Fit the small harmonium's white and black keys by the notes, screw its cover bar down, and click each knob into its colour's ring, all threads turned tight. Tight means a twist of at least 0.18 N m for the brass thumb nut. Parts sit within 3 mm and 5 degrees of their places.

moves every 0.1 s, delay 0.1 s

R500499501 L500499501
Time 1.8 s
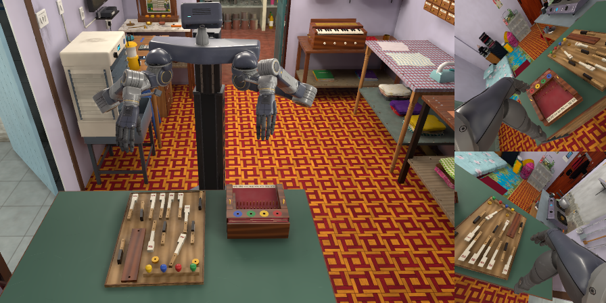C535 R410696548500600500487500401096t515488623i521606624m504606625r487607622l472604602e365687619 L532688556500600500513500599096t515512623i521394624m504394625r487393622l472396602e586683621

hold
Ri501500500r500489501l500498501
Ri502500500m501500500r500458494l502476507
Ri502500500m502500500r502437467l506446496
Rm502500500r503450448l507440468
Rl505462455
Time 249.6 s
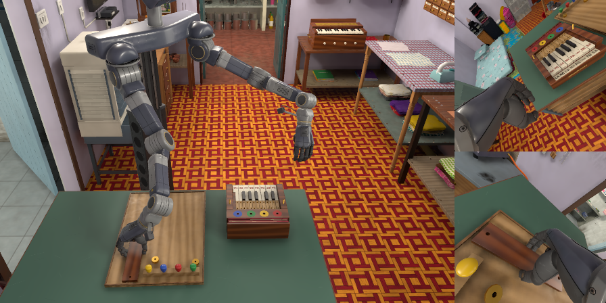C535 R415765471500600500400500496048t515514625i524576625m506576625r490541565l478539558e433700549 L573729568494599512504488599020t515471624i521436625m504436626r488435622l472433609e537676652

R499498501t502530493i498484497m499485496r500500497l501501497
R499493501t502530493m500485496r500500497
R500485501r500500497l500500498
R501476502i499484497r500500497l500500498
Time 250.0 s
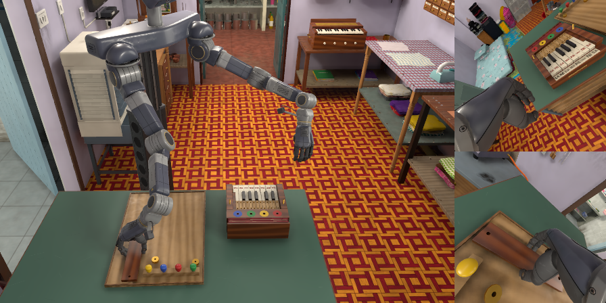C535 R415763471500600500400500496046t515515624i523576625m506576625r490541561l479540555e433700550 L573729568494599512504488599020t515471624i521436625m504436626r488435622l472433609e537676652

R503466503500499500500e510497505
R512463506500495500500r500501497l500501498e513498510
R525465512500490500500e514501517
R535469517500486500500e513503522
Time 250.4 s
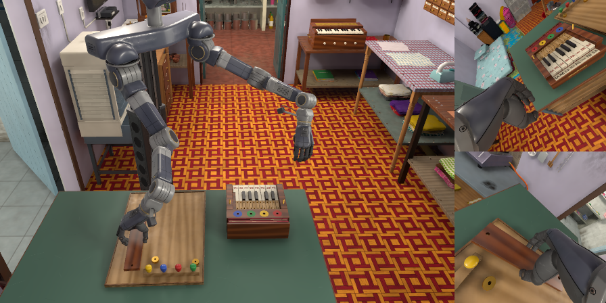C535 R419749472500600500400500491046t515515624i524576625m506576625r490541558l479541552e437700553 L573729568494599512504488599020t515471624i521436625m504436626r488435622l472433609e537676652

R540473519500484500500r499501499l500501499
R542476519500483500500
R543479520500483500500
R543482520500482500500
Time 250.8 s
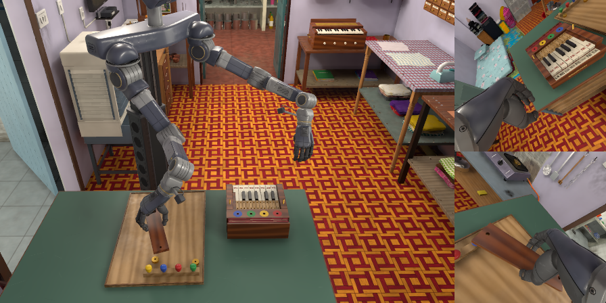C535 R437738480500600500406500467046t515515624i524576625m506576625r490542556l478542551e442701563 L573729568494599512504488599020t515471624i521436625m504436626r488435622l472433609e537676652

R543485520500482500500
R544488520501482500500
R544491520501483500500
R544495520500483500500
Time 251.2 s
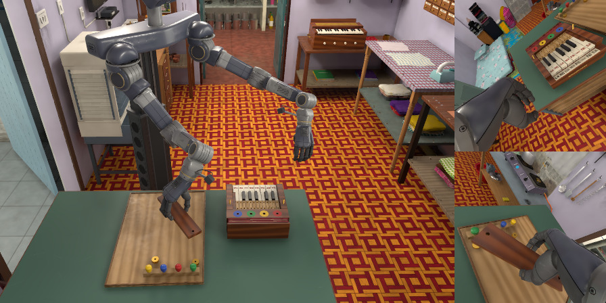C535 R457732488500600500418500442046t515515624i524576625m506576625r490542556l478542551e445702571 L573729568494599512504488599020t515471624i521436625m504436626r488435622l472433609e537676652

R544498520500482499500
R544499520500482499500e507496512
R544499520500482500500e509494511
R544499520500482500500
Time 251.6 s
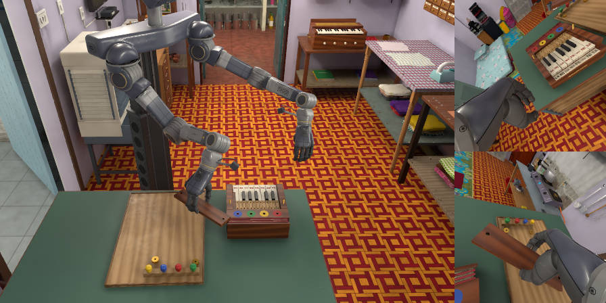C535 R477731496500600500437500423046t515515624i524576625m506576625r490542556l478542551e447702577 L573729568494599512504488599020t515471624i521436625m504436626r488435622l472433609e537676652

R544499519500482499500
R543499519500482499500
R543499520500483499500
R544499520500483499500
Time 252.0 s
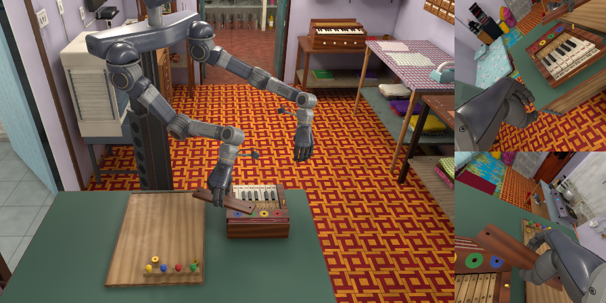C535 R498731504500600500460500408046t515515624i524576625m506576625r490542556l478542551e450699580 L573729568494599512504488599020t515471624i521436625m504436626r488435622l472433609e537676652

R544499520500482500500
R543499519500482500500
R542499519500483499500
R535502516500485499500
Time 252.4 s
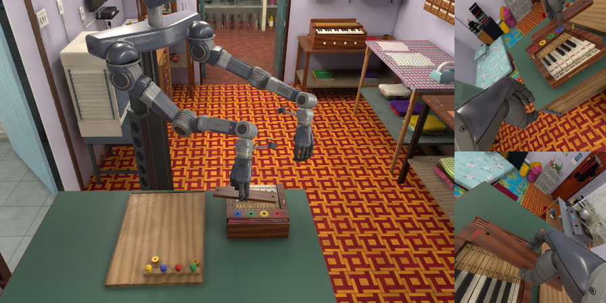C535 R518732512499600500486500401046t515515624i524576625m506576625r490542556l478542551e455695581 L573729568494599512504488599020t515471624i521436625m504436626r488435622l472433609e537676652

R523507512500490499500
R511512506501495499500
R503513502
R500510500500499500500
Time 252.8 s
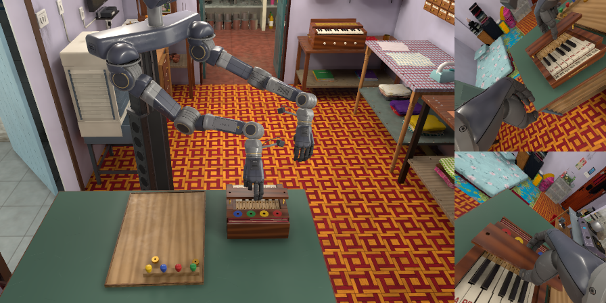C535 R528736516500600500499500400046t515515624i524575625m506576625r490542556l478542551e458692580 L573729568494599512504488599020t515471624i521436625m504436626r488435622l472433609e537676652

hold
hold
hold
hold
hold
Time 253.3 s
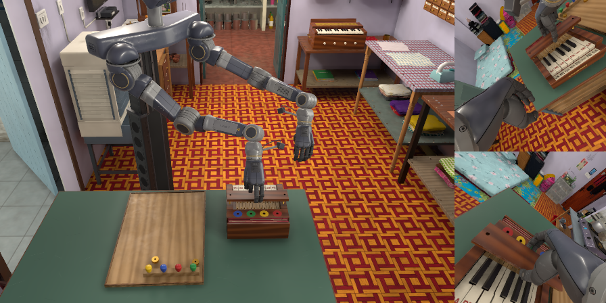C535 R528738516500600500500500400046t515515624i524575625m506576625r490542556l478542551e457692580 L573729568494599512504488599020t515471624i521436625m504436626r488435622l472433609e537676652

hold
R497499499
hold
R497499499
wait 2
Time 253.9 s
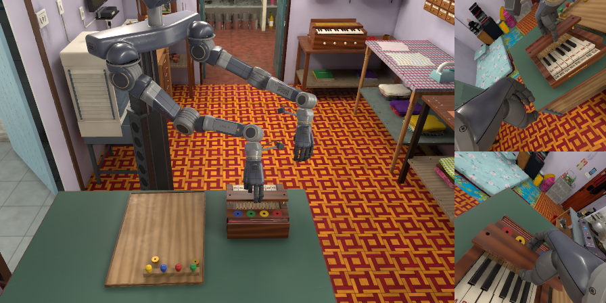C535 R528738516500600500500500400046t515515624i524575625m506576625r490542556l478542551e457692580 L573729568494599512504488599020t515471624i521436625m504436626r488435622l472433609e537676652

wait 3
Rt503530493r500501499
hold
hold
R498500500499501499500
R498502500498501499500
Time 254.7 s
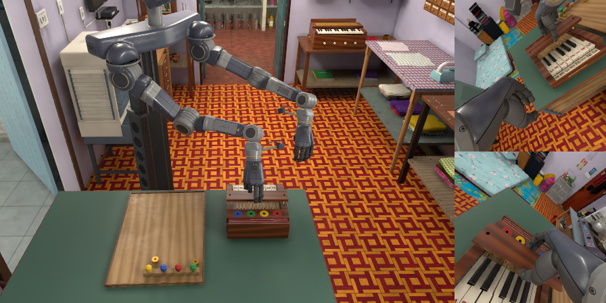C535 R528738516500600500500500400046t515515625i524576625m506576625r490543556l478542551e457692580 L573729568494599512504488599020t515471624i521436625m504436626r488435622l472433609e537676652

R498503500
R498504500499500500500
R498503500
R498502500499501499500
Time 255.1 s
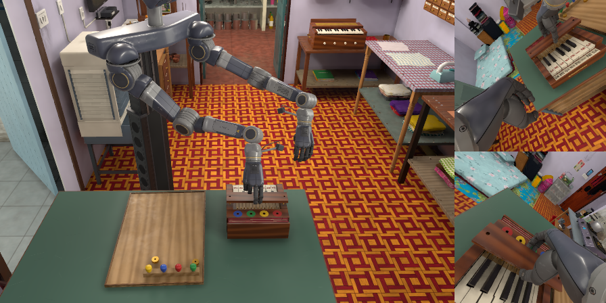C535 R527740515500600498499498400046t516515625i524576625m506576625r490543556l478542551e456693580 L573729568494599512504488599020t515471624i521436625m504436626r488435622l472433609e537676652

R498502500
R499503500
R499503500
R498502500
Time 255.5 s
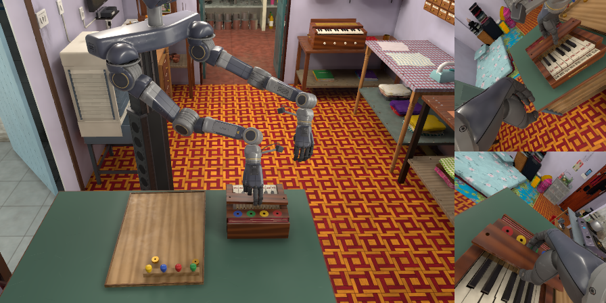C535 R528741515501600497498497400046t515514625i524575625m506576625r490543556l478542551e456693580 L573729568494599512504488599020t515471624i521436625m504436626r488435622l472433609e537676652

R498503500
R498504500
R498504500
R498505500
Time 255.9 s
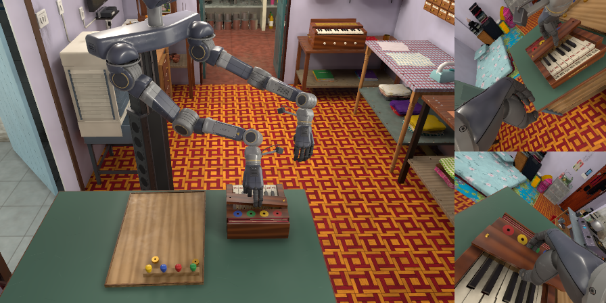C535 R528743515501600497498497400046t515515625i524575625m507576625r490543556l478542551e456693580 L573729568494599512504488599020t515471624i521436625m504436626r488435622l472433609e537676652

R498505500
R498504500
R498502500
hold
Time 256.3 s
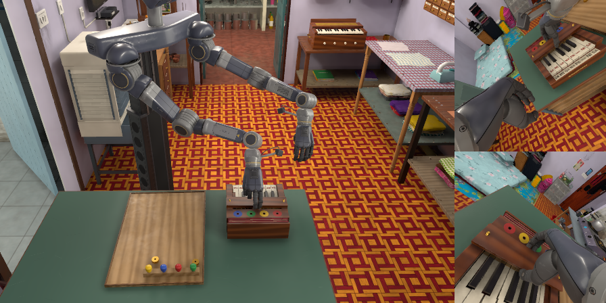C535 R527745515501600497498497400046t515515625i524575625m507576625r490543556l478542551e456694579 L573729568494599512504488599020t515471624i521436625m504436626r488435622l472433609e537676652

hold
Rt502525495i499487498m499488497
R498500500t501509499i499495499m500495499
Rt500499500i500501500m500501500
R498498500t500498500i500502500m500502500
R498491501t500497500i500503500m500503500 L498501500
R498482501500499500500t500497500i500504500m500504500 L498503500
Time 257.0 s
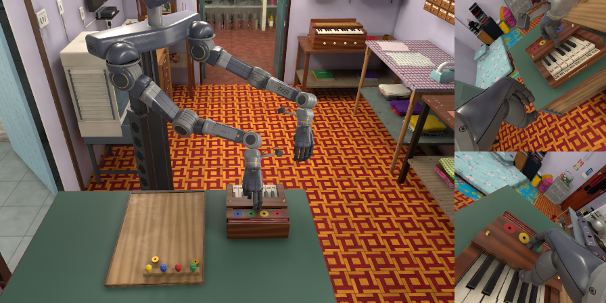C535 R527745515501600497498497400051t515512625i524578626m506578625r490543556l478542551e456694579 L573729568494599512504488599020t515471624i521436625m504436626r488435622l472433609e537676652

R497471502500498500500t500494500i500508500m500508500r500499502l500500502e503497507 L498504500
R494466503500496500500t500496500i500507500r500498506l501498505 L498504501
R487472507500490500500r500499505l500499503 L498502501
R480484511501485501500l501498505
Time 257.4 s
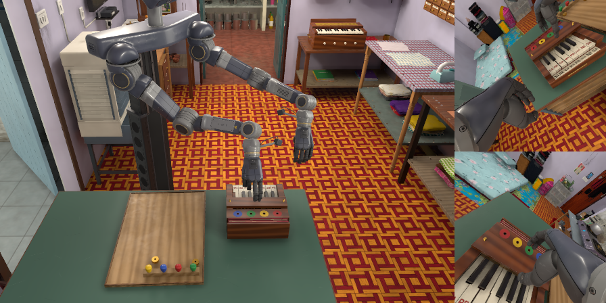C535 R526733516501600497503497400064t515507625i524585626m506586625r490541560l478541554e456694582 L573731568494599512504488599020t515471624i521436625m504436626r488435622l472433609e536677652

R476492512501482501500r500500502
R476496512500481500500r500500502
R477498513500482500500t500501500r500500502l500500502
R477498513500482500500r500500502
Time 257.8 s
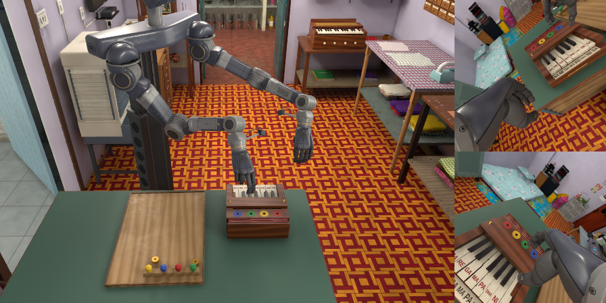C535 R517730522501600498530497405065t515507625i524586625m506586625r490541563l479539558e446704588 L573731568494599512504488599020t515471624i521436625m504436626r488435622l472433609e536677652

R477499513500481501500r500500502
R476499513501482501500
R476498513501482500500r500499501
R477498512501481500500r500499501
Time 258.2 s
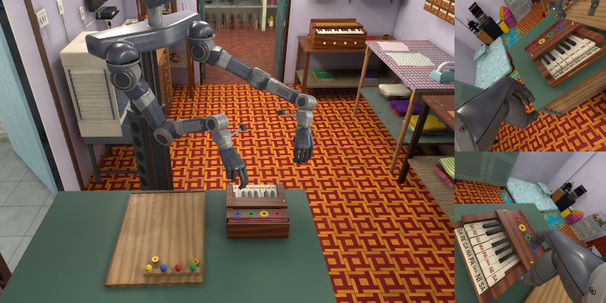C535 R507729528501600498555498417064t515507625i524586625m506586625r490541565l478539559e434711590 L573731568494599512504488599020t515471624i521436625m504436626r488435622l472433609e536677651

R477498512501481501500
R477498513500482501500
R477499513500482500500
R477499513501482500500
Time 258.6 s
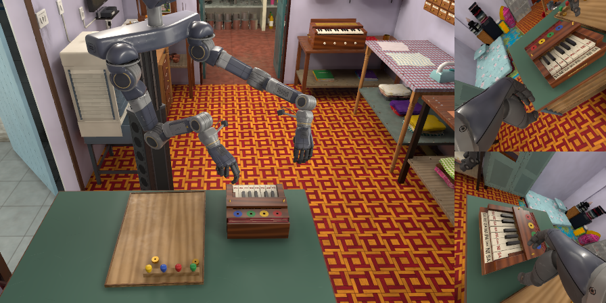C535 R498728534501600499577498436064t515507625i524586625m506586625r490540566l478539559e423716590 L573731568494599512504488599020t515471624i521436625m504436626r488435622l472433609e536677651

R477498513501482501500
R477498513501481501500
R477499513501481500500
R478498512500482500500
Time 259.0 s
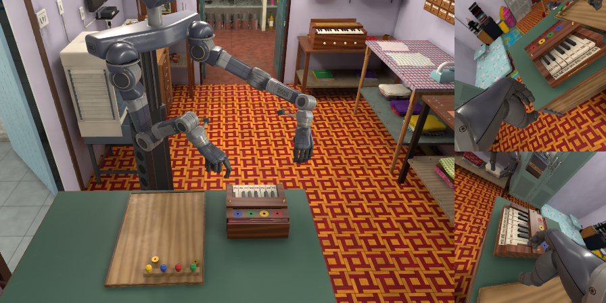C535 R488728540500600500592499460064t515507625i524586625m506586625r490540566l478539559e414718589 L573731568494599512504488599020t515471624i521436625m504436626r488435622l472433609e536677651

R481498510500486500500
R486499508501490501500
R492500504501494501500
R497500501500498500500
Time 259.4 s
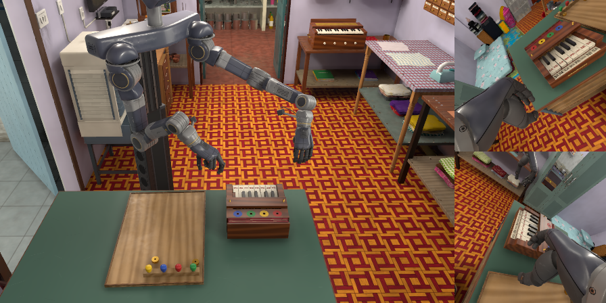C535 R481727544500600500598500479064t515507625i524586625m506586625r490540566l478539559e408719589 L573731568494599512504488599020t515471624i521436625m504436626r488435622l472433609e536677651

hold
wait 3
R500499501
R500500501
hold
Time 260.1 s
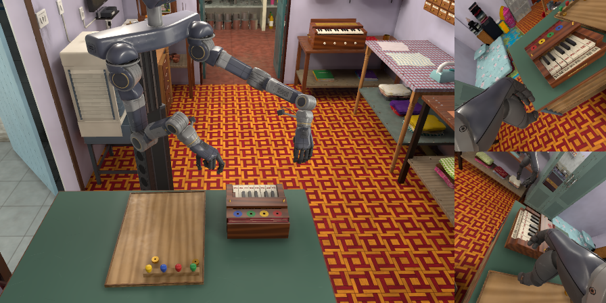C535 R481727545500600500598500479064t515507625i524586625m506586625r490540566l478539559e408719589 L573731568494599512504488599020t515471624i521436625m504436626r488435622l472433609e536677651

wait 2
Lt500501500i500498501
Lt500510502i501488503m500493501r500505497l500502499
Lt500524502i501477503m500485503r501518484l503513494
Lt500531500i502470500m501470502r502525465l506524480
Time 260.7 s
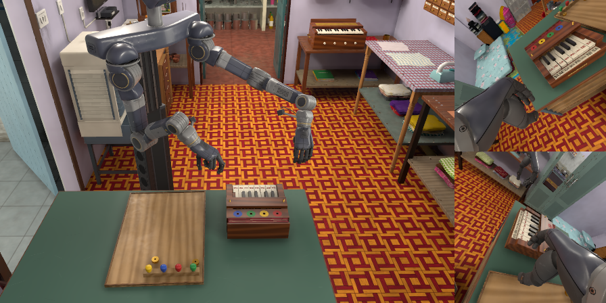C535 R481728545500600500598500479064t515507625i524586625m506586625r490540566l478539559e408719589 L573731568494599512504488599025t515473625i521432627m504434626r488436621l472433609e536677651

Lt501530497i502476498m502468499r502519456l506525463
Li501483496m502478498r501505467l502514459
Lt500510497i501490497m501487497r500498484l501503476
Lr500500495l500499489
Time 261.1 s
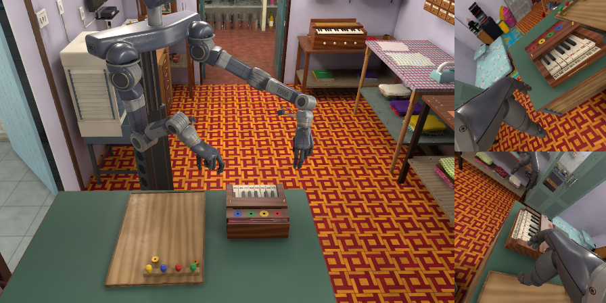C535 R481728545500600500598500479064t515507625i524586625m506586625r490540566l478539559e408719589 L573731568494599512504488599094t515508624i523400626m506399627r490461575l478462571e536677651

Lr500500498l500499497
Lt500501500r500500498l500499497
Lr500500498
Lr500500498
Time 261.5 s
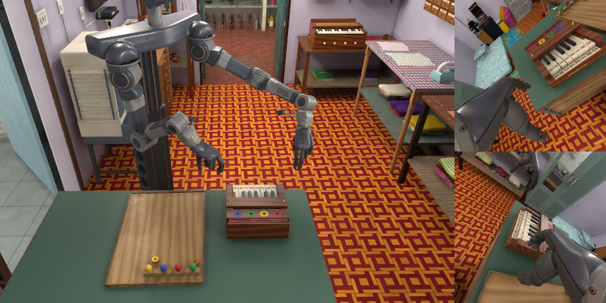C535 R481728545500600500598500479064t515507625i524586625m506586625r490540566l478539559e408719589 L573731568494599512504488599096t515513623i524394624m506394625r490460569l478461560e536677651

Lr500500498 B500500496
B500501489
B500502481
B501502473
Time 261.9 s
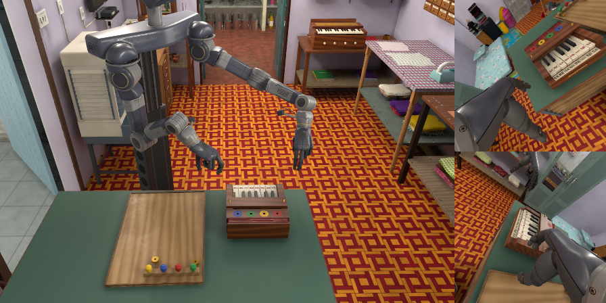C535 R480728544500600500597500478064t515507625i524586625m506586625r490540566l478539559e407719590 L572731566494599512506488599096t515512623i524394624m506394625r490460567l478460560e537677650

B501503465
B501504458
B501504451
B501504445
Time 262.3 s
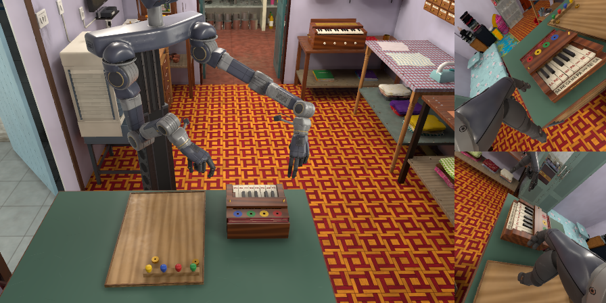C535 R471728539500600500595500468064t515507625i524586625m506586625r490540566l478539559e403719592 L565731552495599513516488598096t515512623i524394624m506394625r490460567l478460560e538677638

B501505439
B502506434
B502506429
B502506425
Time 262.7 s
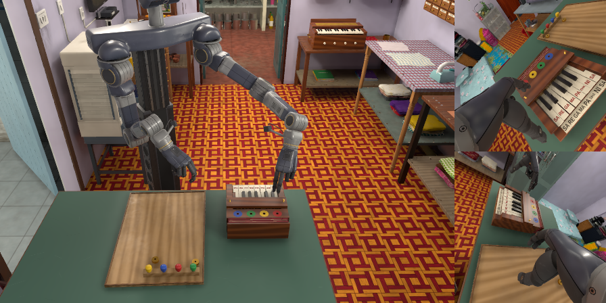C535 R453728532500600500587500451064t515507625i524586625m506586625r490540566l478539559e397719597 L548731528498599513534488593096t515512623i524394624m506394625r490460567l478460560e538677618

B502506422
B502506420
B502506419
R499499501 B502507419
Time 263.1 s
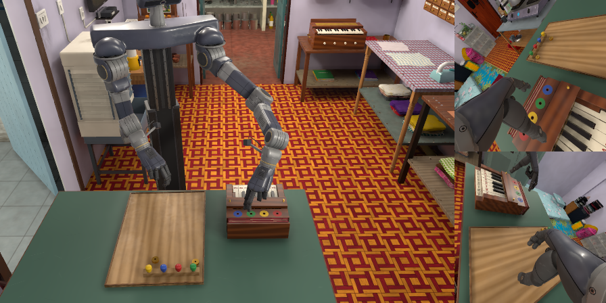C535 R429728529500600500573500432064t515507625i524586625m506586625r490540566l478539559e389719605 L520731502501599514555488583096t515512623i524394624m506394625r490460567l478460560e531677592

B502507419
B501507420
B501506421
B502506424
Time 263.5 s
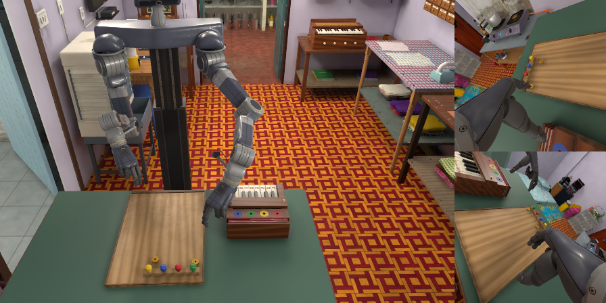C535 R404727531500600500554500416064t515507625i524586625m506586625r490540566l478539559e384719615 L486731483504599513574488567096t515512623i524394624m506394625r490460567l478460560e519677567

B502506428
B502506433
B501505438
B501505443
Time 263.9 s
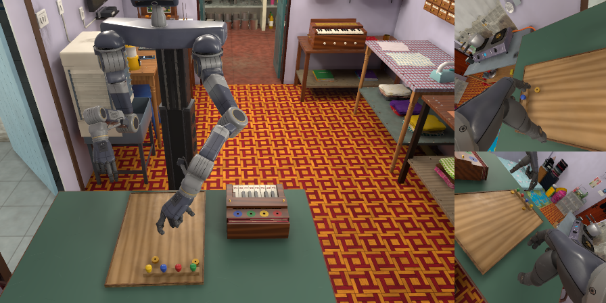C535 R383728539500600500534500406064t515507625i524586625m506586625r490540566l478539559e382719625 L451731474507599512587488549096t515512623i524394624m506394625r490460567l478460560e502677549

B501504449
B501503456
B501503463
B501503471
